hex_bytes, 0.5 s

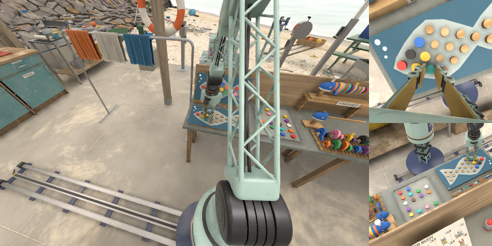R 182 729 739, 0 100 0, 73 0 -69, 30. Base. Camera 772, 0 73 68, 100 0 0

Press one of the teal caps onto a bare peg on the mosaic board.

8027FF7FA800800800BEE800800800
